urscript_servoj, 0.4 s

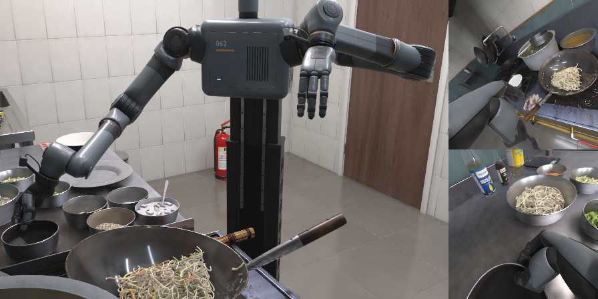R joints 10 40 -16 75 14 -63 148, 596 -517 38, 68 11 -73, -36 -81 -46, 14, tips 16 27 123, 24 57 125, 6 57 124, -13 56 121. L joints 23 80 -7 142 65 -88 59, 480 237 398, 0 0 -100, -100 0 0, 96, tips 17 13 122, 29 -106 123, 6 -107 125, -18 -107 121. Torso joints 791. Camera 1516 314 636, -91 -25 -32, -26 97 -1
servoj([0.1812, 0.7048, -0.2794, 1.3170, 0.2406, -1.1022, 2.5868]) # right
rq_move(219) # right
set_thumb([0.016, 0.027, 0.123]) # right
set_index([0.024, 0.057, 0.125]) # right
set_middle([0.006, 0.057, 0.124]) # right
set_ring([-0.013, 0.056, 0.121]) # right
servoj([0.4062, 1.3881, -0.1169, 2.4868, 1.1335, -1.5320, 1.0294]) # left
rq_move(0) # left
set_thumb([0.017, 0.013, 0.122]) # left
set_index([0.029, -0.106, 0.123]) # left
set_middle([0.006, -0.107, 0.125]) # left
set_ring([-0.018, -0.107, 0.121]) # left
set_torso([0.791])

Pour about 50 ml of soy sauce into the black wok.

rq_move(241) # right
set_index([0.023, 0.048, 0.124]) # right
set_middle([0.006, 0.050, 0.125]) # right
set_ring([-0.013, 0.048, 0.120]) # right
